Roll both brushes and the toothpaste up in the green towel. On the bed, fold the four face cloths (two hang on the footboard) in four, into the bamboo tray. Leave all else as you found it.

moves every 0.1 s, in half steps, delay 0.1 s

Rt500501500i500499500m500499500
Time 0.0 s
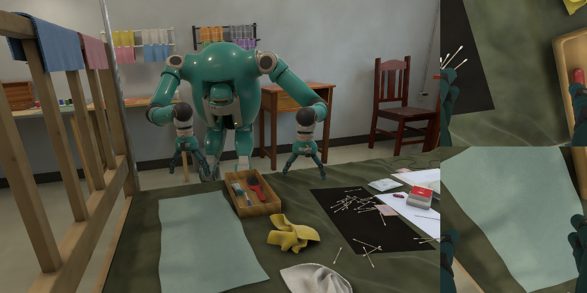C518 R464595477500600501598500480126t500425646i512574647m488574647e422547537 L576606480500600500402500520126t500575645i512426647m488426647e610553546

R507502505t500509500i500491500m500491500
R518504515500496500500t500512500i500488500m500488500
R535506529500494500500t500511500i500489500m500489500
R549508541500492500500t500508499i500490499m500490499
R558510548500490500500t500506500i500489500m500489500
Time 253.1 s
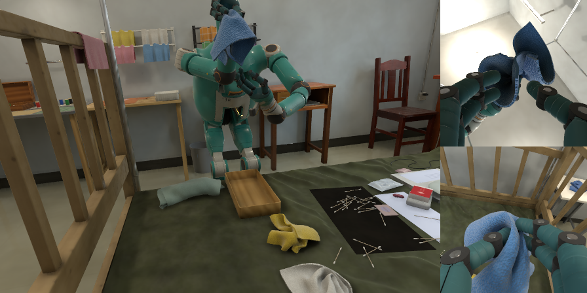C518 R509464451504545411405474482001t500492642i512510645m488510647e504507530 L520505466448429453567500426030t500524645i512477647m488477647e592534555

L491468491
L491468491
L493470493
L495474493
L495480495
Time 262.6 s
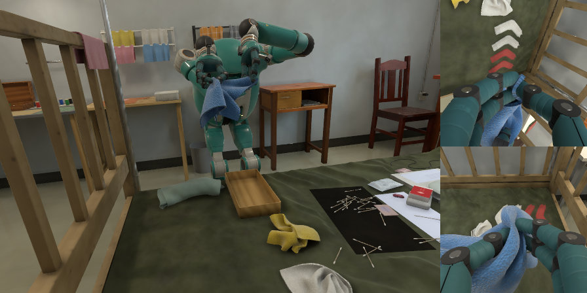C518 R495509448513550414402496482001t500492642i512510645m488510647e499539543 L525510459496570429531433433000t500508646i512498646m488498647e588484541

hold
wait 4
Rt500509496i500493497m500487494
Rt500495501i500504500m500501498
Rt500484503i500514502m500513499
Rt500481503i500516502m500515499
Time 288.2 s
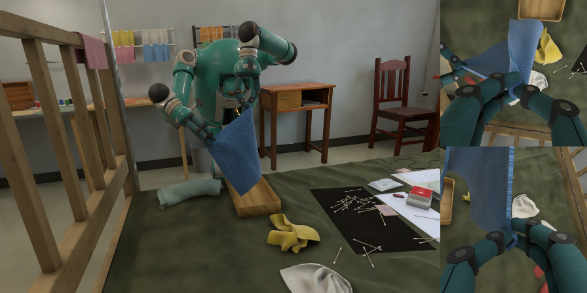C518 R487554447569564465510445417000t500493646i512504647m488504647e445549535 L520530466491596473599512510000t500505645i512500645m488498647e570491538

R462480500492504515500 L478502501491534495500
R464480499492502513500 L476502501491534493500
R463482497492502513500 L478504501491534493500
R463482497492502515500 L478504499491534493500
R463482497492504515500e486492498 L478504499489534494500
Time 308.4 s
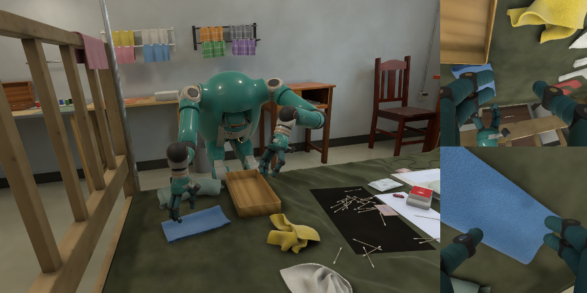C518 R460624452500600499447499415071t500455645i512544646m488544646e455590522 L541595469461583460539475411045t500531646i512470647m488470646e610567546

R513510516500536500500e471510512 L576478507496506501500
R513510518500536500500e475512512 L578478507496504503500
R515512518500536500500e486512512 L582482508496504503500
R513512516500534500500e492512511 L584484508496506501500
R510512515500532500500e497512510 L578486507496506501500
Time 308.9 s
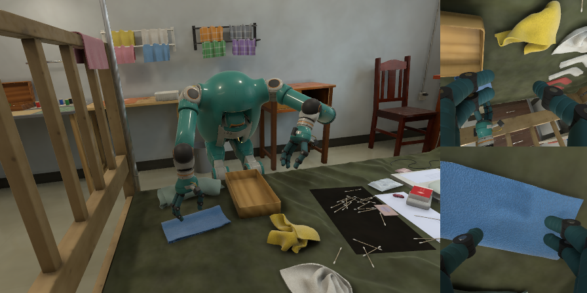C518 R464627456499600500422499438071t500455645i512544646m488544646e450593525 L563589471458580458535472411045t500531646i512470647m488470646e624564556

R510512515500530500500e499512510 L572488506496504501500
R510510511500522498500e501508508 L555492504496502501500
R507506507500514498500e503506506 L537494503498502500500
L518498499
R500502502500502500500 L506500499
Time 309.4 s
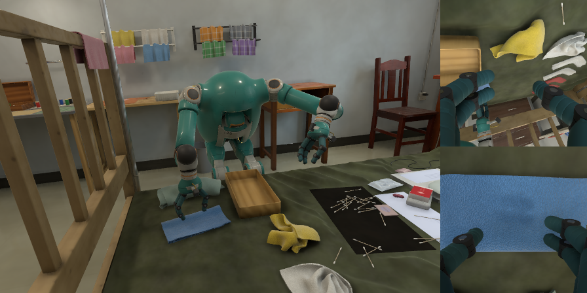C518 R466629459500600500411500455071t500455645i512544646m488544646e450596528 L577587472456579457532469411045t500531646i512470647m488470646e632562563

L500500500
R500500500
hold
R500504500
R500512500
R500520502502502500500
R502524502
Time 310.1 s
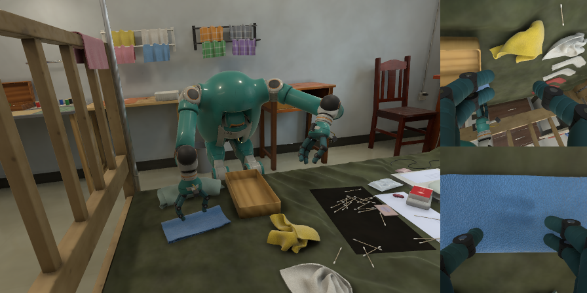C518 R466631460500600500410500456071t500455645i512544646m488544646e450597529 L578587472456579457532469411045t500531646i512470647m488470646e632562563

R502526502500502500500
R500526502
R500526502500502500500
R502522500
R502516500
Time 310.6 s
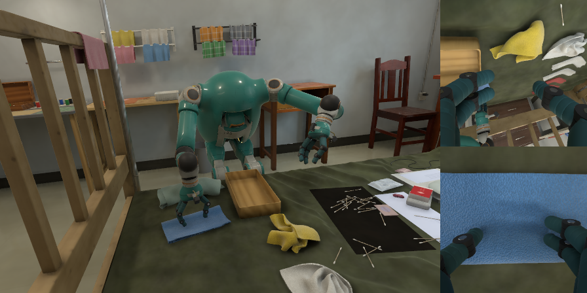C518 R467638460500600500409500458071t500455645i512544646m488544646e451598530 L578587472456579457532469411045t500531646i512470647m488470646e632562563

R500512500498502500500
hold
R500504502500500500500
hold
hold
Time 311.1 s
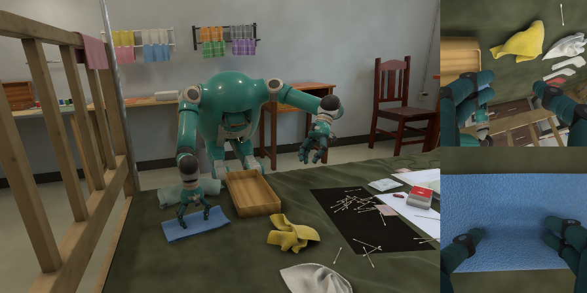C518 R467639460500600499409499458071t500455645i512544646m488544646e451599531 L578587472456579457532469411045t500531646i512470647m488470646e632562563

R500506500
Rt500500501
R500506502m500501501
hold
Ri500501501
hold
Rt500503500i500496500m500496500
Rt500511500i500488500m500488500
hold
Rt500512498i500491499m500491499
Rt500524493i500481496m500481496
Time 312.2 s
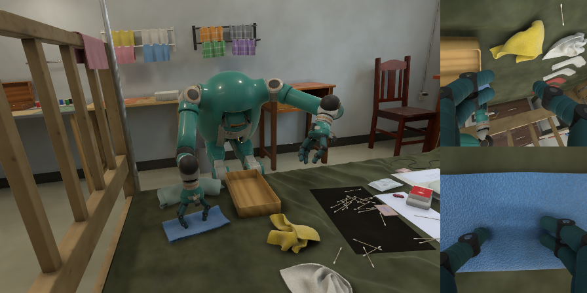C518 R467639460500600499409499458056t500463646i512537647m488537647e451599531 L578587472456579457532469411045t500531646i512470647m488470646e632562563

Rt500533488i500473493m500473493
R502506502t500527491m500476494
Rt500513497i500485497m500485497
Rt500501503i500495501m500495501
Rt500497504i500498502m500499502
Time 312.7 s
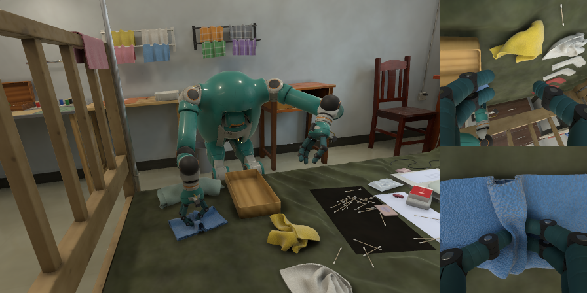C518 R467640460500600500409500458008t500490638i512516643m488516643e451599531 L578587472456579457532469411045t500531646i512470647m488470646e632562563

Rt500495504i500499502m500500502
Rt500495503i500500501
Rm500501501
Rt500497502i500501501m500501501
Rt500497502i500502501m500502501
Rt500500501i500500501m500500501
Rt500510496i500492498m500492498
Rt500520490i500484494m500484494
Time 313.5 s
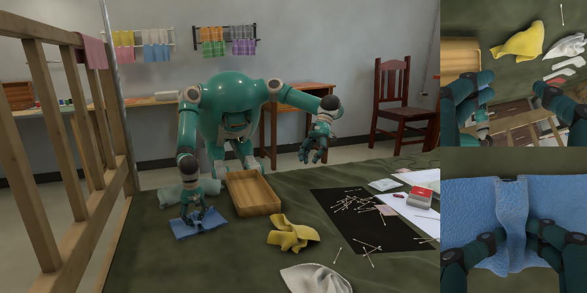C518 R467640460500600499409500458014t500485644i512516645m488516645e451599531 L578587472456579457532469411045t500531646i512470647m488470646e632562563

Rt500524487i500480492m500480492
hold
Rt500521489i500483493
Rm500483493
hold
Ri500483493
Rt500522488
hold
Rm500482492
Ri500482492
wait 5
R500498500
R500488500
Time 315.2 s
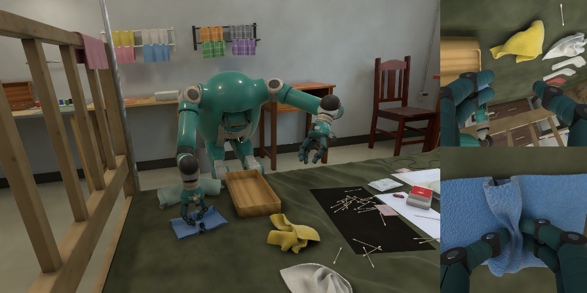C518 R467640460500600499409500458004t500490642i512511644m488511644e451599531 L578587472456579457532469411045t500531646i512470647m488470646e632562563

R498474500
R498460500
R500454500
R502454498e473480484
R501454496498500500500e450474479
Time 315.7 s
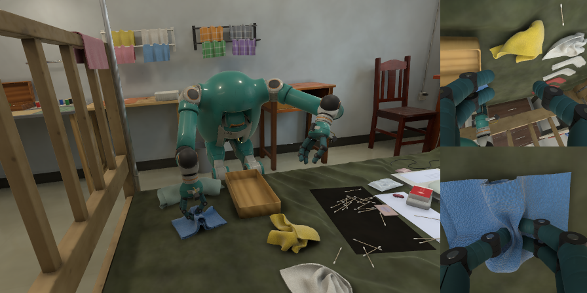C518 R467631460500600500409500458004t500490642i512511644m488511644e449596528 L578587472456579457532469411045t500531646i512470647m488470646e632562563

R501456496496500501500e449472481
R505456495496500499500e461472481
R507456493495500497500e469470482
R507458493495498497500e473472484
R509458495493496497500e478474485
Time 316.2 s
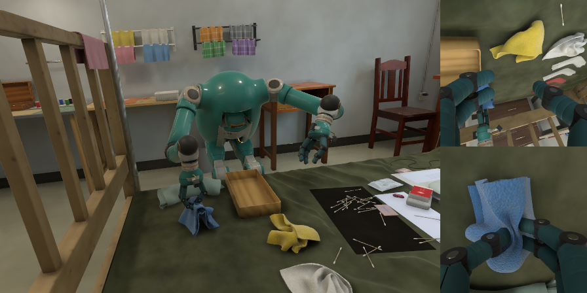C518 R468619459500600496409499458004t500490642i512511645m488511644e439588523 L578587472456579457532469411045t500531646i512470647m488470646e632562563

R514458496492490497500e476476489
R516460498490484497500e473476492
R516462498489482496500e473476492
R520462497489480496500e475476492
R522464497489482496500e476474491
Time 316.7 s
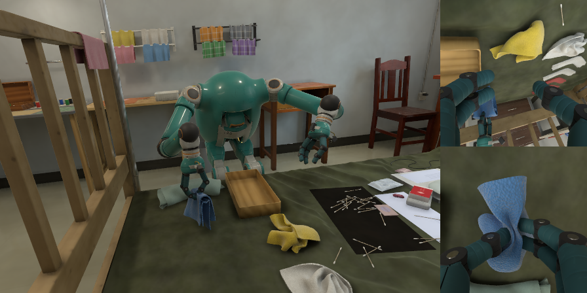C518 R472608458504599487415497447004t500490642i512511644m488511644e432582521 L578587472456579457532469411045t500531646i512470647m488470646e632562563

R520470499489484496500e479476493
R516478500493488497500e483480494
R512486498496490499500t500522488e487484494
R506492499498494498500
hold
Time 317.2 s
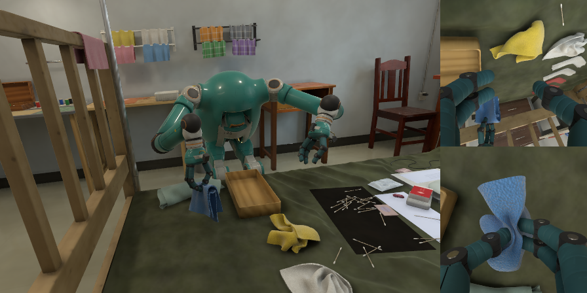C518 R477602457508598481422494438003t500490642i512511645m488511644e428577519 L578587472456579457532469410045t500531646i512470647m488470646e632562563

Rm500482492
hold
hold
Rt500522487i500481491
hold
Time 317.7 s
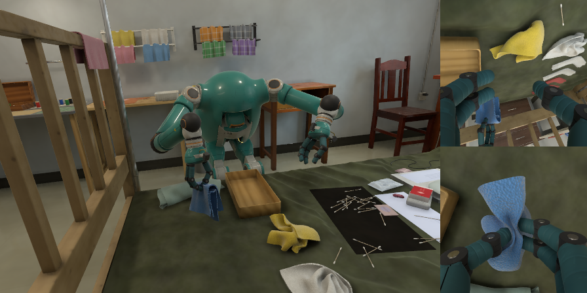C518 R477602457509598481422495438003t500490643i512511645m488511644e428577519 L578587472456579457532469411045t500531646i512470647m488470646e632562563

hold
hold
hold
R508496503498494500500
R517494506494488503500e493488497
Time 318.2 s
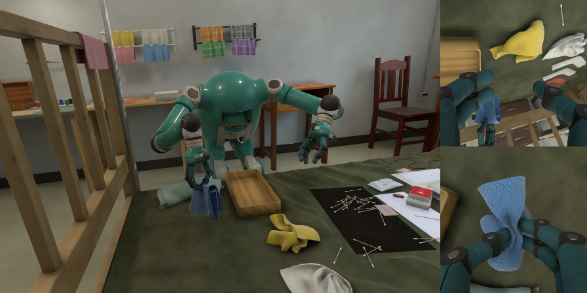C518 R477602457509598481422495437003t500490643i512510645m488511644e428577519 L578587472456579457532469411045t500531646i512470647m488470646e632562563

R526490510491482505500e487480496
R532488513489476506500e485476494
R539488517487472506500e489476492
R539490517487472506500e497486492
R541492518487472506500e505496495
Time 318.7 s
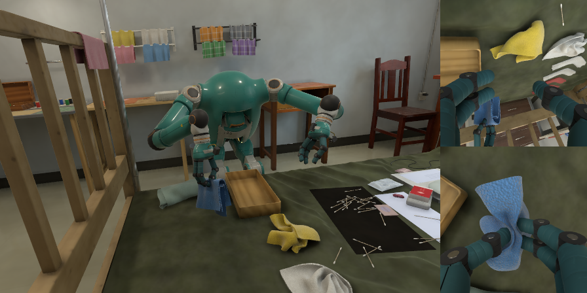C518 R485599461508596473437484424003t500490643i512510645m488510644e425572517 L578587472456579457532469410045t500531646i512470647m488470646e632562563

R543492520487472506500
R543494520487472506500
R544496522489472506500t500522487
R546498522489472506500m500482492
R546498524487474506500
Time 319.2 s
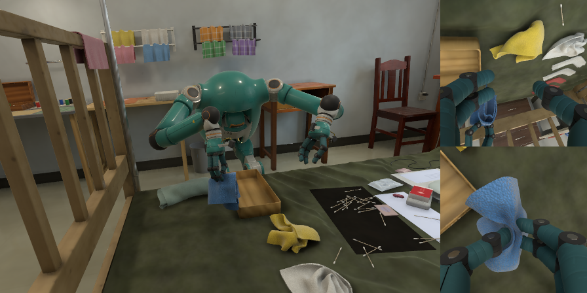C518 R497597466511593465459472413002t500491642i512510645m488510644e429572516 L578587472456579457532469411045t500531646i512470647m488470646e632562563

R550500525485474510500
R557502528486474512500t500522487
R563504531488476514500
R568506535488476514500
R568508535486476514500
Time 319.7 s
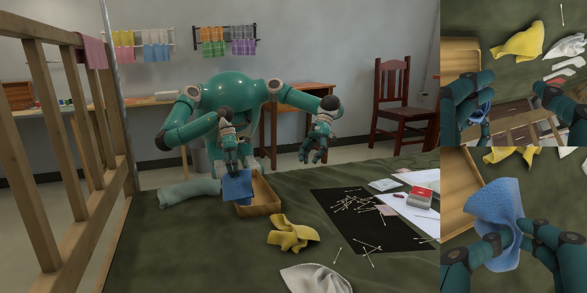C518 R510598473511589457481459411001t500491642i512510645m488509644e436573514 L578587472456579457532469411045t500531646i512470647m488470646e632562563

R564510535486476514500e551496487
R555512532486476516500i500481491
R545512530486476514500
R530518528490480512500
R518524524491484509500m500482492
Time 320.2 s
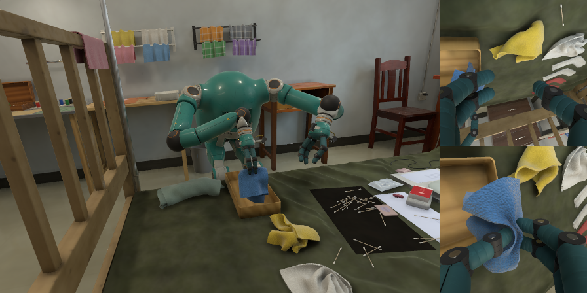C518 R527601482510584447509446416001t500492642i512510645m488509644e450574511 L578587472456579457532469411045t500531646i512470647m488470646e632562563

R507536517493490505500
R500544512494498501500t500522488
R497542508496500499500m500482491
R497530505i500480490
R496516503t500522487
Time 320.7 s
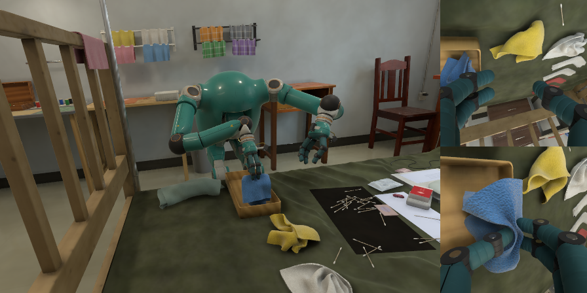C518 R528611486511581443515442420000t500492642i512510645m488509645e448579514 L578587472456579457532469411045t500531646i512470647m488470646e632562563

hold
hold
hold
hold
R500500500498500500500
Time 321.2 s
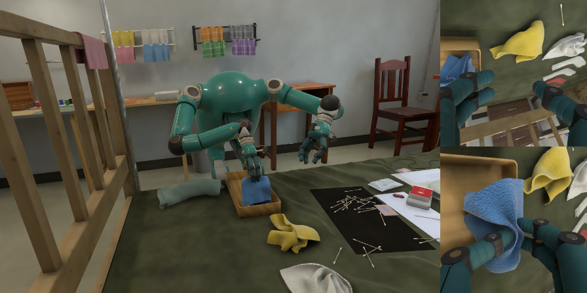C518 R527612486511581443515442420000t500492642i512510645m488509645e448579514 L578587472456579457532469411045t500531646i512470647m488470646e632562563

hold
hold
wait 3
R499504506
R498508512
R495514521
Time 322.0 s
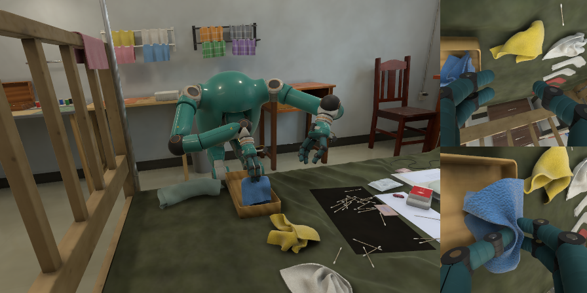C518 R527613487511581442515441421000t500492642i512510645m488509645e448580515 L578587472456579457532469411045t500531646i512470647m488470646e632562563

R494520529e495508507
R495522533
R494520531
R493520533502500502500
R493518533
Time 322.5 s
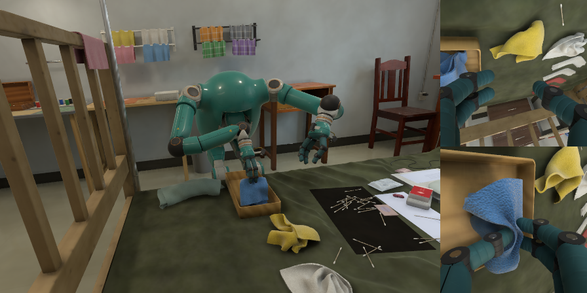C518 R526618495511581442515441421000t500492642i512510645m488509645e447584518 L578587472456579457532469411045t500531646i512470647m488470646e632562563

R495518535502500500500
R495520533504500501500
R495518533504500501500
R495516535504498501500
R493516535e497510508
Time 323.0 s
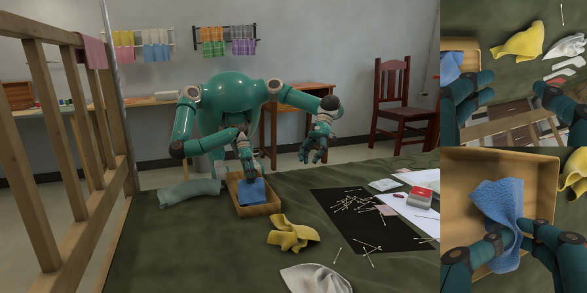C518 R524622503510582444515443419000t500492642i512510645m488509645e447587520 L578587472456579457532469411045t500531646i512470647m488470646e632562563

R493518533504500501500e497508508
R493518533506500501500
R495516535508500501500
R495516533508500501500
R495516533510500503500
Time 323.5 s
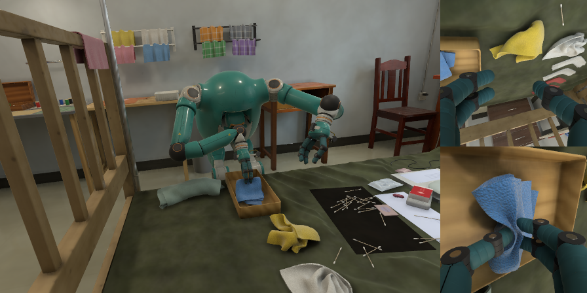C518 R522627514509585449516448416000t500492642i512510645m488509645e446592524 L578587472456579457532469411045t500531646i512470647m488470646e632562563

R493516533510500503500
R495516533510500503500
R493516535512500502500
R495514533512500502500e499508508
R495514533514498502500e499506506
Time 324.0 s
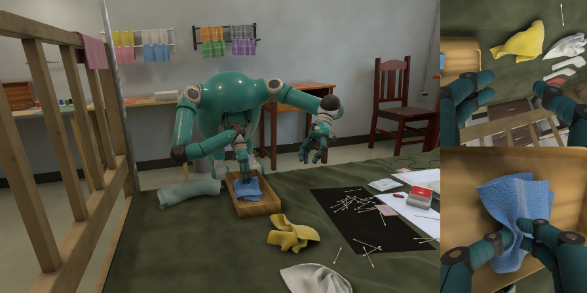C518 R520631523508590458517457411000t500492642i512510645m488509645e446595528 L578587472456579457532469411045t500531646i512470647m488470646e632562563

R495514533519498503500e499508508
R494512531519500503500e499508508
R494510527517500504500e500500498
R495508521512500502500e501492490
R498506514508500501500e501490490
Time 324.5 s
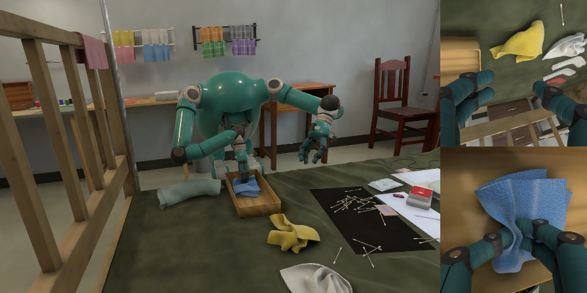C518 R519634531505595470518470406000t500492643i512510645m488509645e446596529 L578587472456579457532469411045t500531646i512470647m488470646e632562563

R499504508506500501500e501494496
hold
hold
R501492496502500502500t500521488i500482492m500483492e503490490
R503482492506500501500t500516492i500487494m500488495e505478479
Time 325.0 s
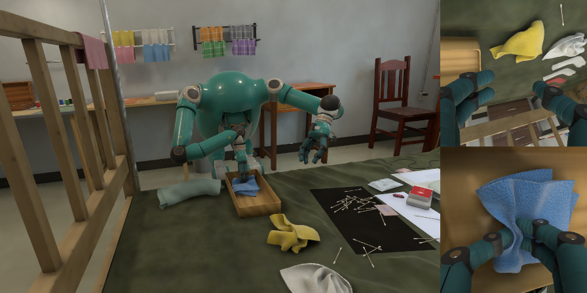C518 R518635533505597474518474405000t500492643i512510645m488509645e446595527 L578587472456579457532469411045t500531646i512470647m488470646e632562563

R506472485510500501500t500511495i500490496m500491497e507466467
R507464481512500502500t500509496i500492497m500493497e508456460
R507458477512498502500t500507497i500493498m500494498e508448458
R506460475512498502500t500506497i500494498m500495498e506446459
R506464473512500502500t500506498i500495498m500496499e505446463
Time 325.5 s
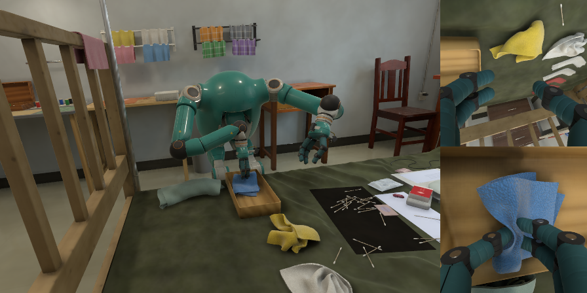C518 R520626529503599484519483403002t500490644i512510646m488509645e448582517 L578587472456579457532469411045t500531646i512470647m488470646e632562563

R508464471512500502500t500505498e503444465
R508462469512500502500m500496499e502442469
R508462469510500503500t500505498e502442471
R507462467508500501500i500496499m500496499e500442474
R505464467508500501500e501456480
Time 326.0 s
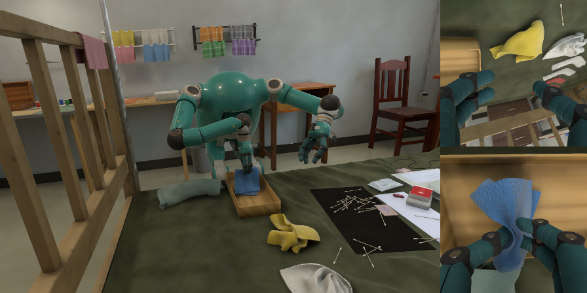C518 R522616521501600494519494402003t500489644i512510646m488510646e449567508 L578587472456579457532469411045t500531646i512470647m488470646e632562563

R505468463508500501500e502470488
R506472461508500501500
R506478461508500501500
R506484461508500503500t500505498
R506492461
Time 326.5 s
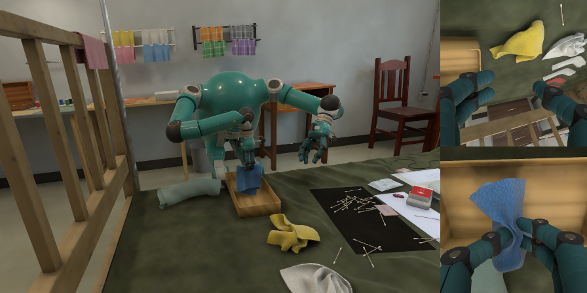C518 R523609512500600501518501402004t500489644i512510646m488510646e450561506 L578587472456579457532469411045t500531646i512470647m488470646e632562563

R508498458502500502500
R508500458502498500500
R508500456502498500500
R508502456502500500500
R507504454
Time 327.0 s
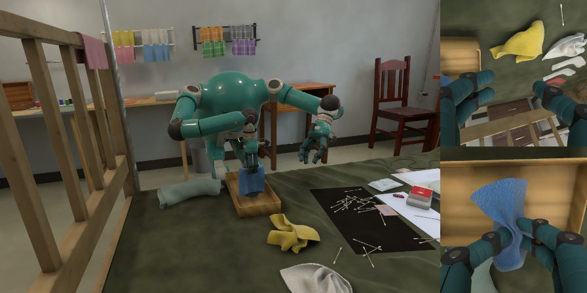C518 R525608500499600505519505402004t500489645i512510646m488510646e453559505 L578587472456579457532469411045t500531646i512470647m488470646e632562563

R508506456502500502500m500497499
R507506463
R506506471
R503504481
R503502490
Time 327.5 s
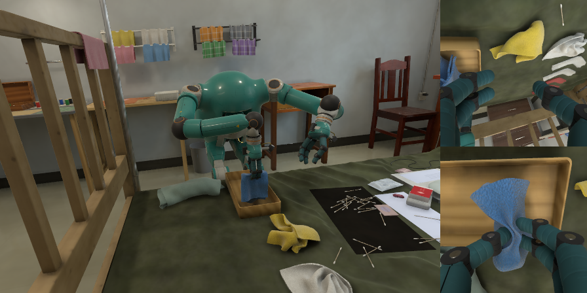C518 R527610489498600507519507402004t500489645i512510646m488510646e457558505 L578587472456579457532469411045t500531646i512470647m488470646e632562563

hold
hold
hold
hold
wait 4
R500508498496500499500
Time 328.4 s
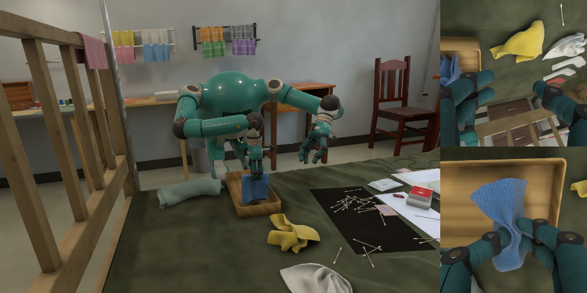C518 R528610488498600506519507402004t500489645i512510646m488510646e457558505 L578587472456579457532469411045t500531646i512470647m488470646e632562563

R501518496490500497500
R501526496483500496500
R500528500481500497500
R498526512483500496500
R496520525488500498500
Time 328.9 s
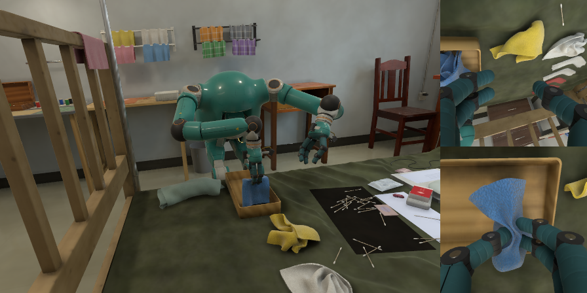C518 R528615488500600496519496402004t500489644i512510646m488510646e455561506 L578587472456579457532469411045t500531646i512470647m488470646e632562563

R493514535490500497500e482506505
R492514542492500497500
R493514546492500497500
R491516546492500499500
R492516544490500499500
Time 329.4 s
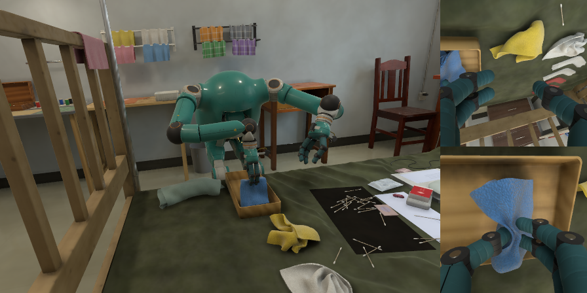C518 R526620498503599485519485403003t500490644i512511646m488510646e449565508 L578587472456579457532469410045t500531646i512470647m488470646e632562563

R494516539488500498500
R493516537490500497500t500504499
R493516537490500497500
R493516537488500498500
R493518537488500498500m500495498e503516506
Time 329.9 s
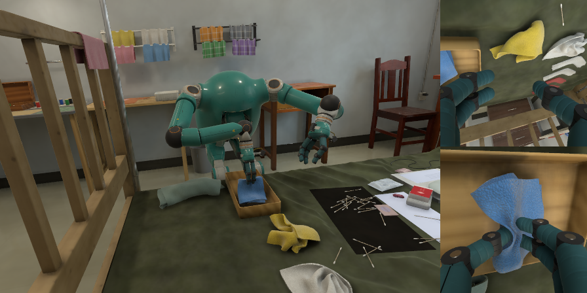C518 R524624509505597474518474405003t500490644i512511647m488511647e448570510 L578587472456579457532469411045t500531646i512470647m488470646e632562563

R493518537488500498500t500504499i500495498e503516506
R493518537490500497500e505520509
R493516537492500499500e506522511
R495518537492500499500e508522511
R495518535492500499500
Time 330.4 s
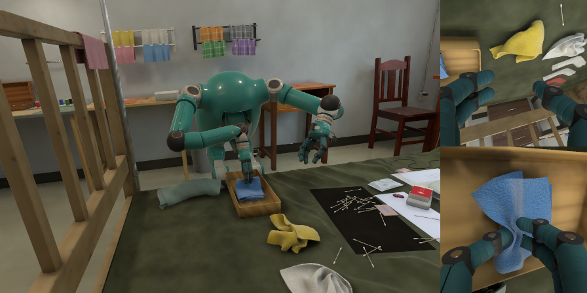C518 R522629519506593465518464408003t500491644i512511647m488511647e449575512 L578587472456579457532469411045t500531646i512470647m488470646e632562563

R493520535494500499500
R493518533494500499500
R494516531494500499500
R497510521
R498508514498500500500
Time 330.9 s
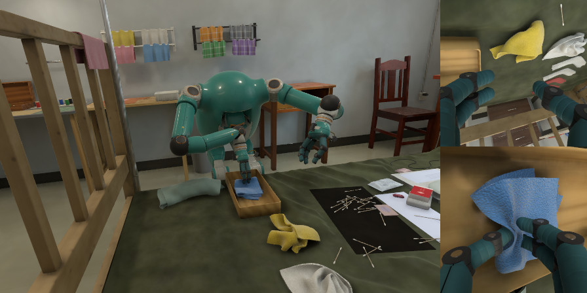C518 R520633527508591459518458411003t500491644i512511647m488511647e450581516 L578587472456579457532469411045t500531646i512470647m488470646e632562563

hold
R498502502
R500500500
hold
R500498498
R501490492504500499500
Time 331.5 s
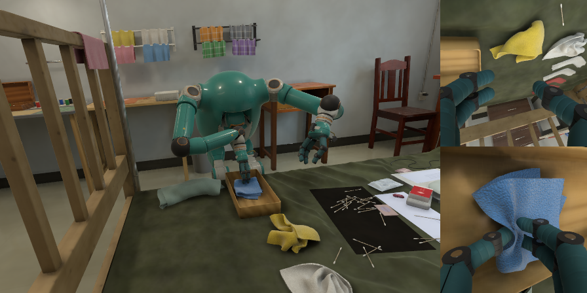C518 R520634529507591459518458411003t500491644i512511647m488511647e451582516 L578587472456579457532469411045t500531646i512470647m488470646e632562563

R503482481508500501500
R506468469515500504500e493464479
R506458461521500505500e492454475
R507452454523502505500
R508450456523500505500t500504498
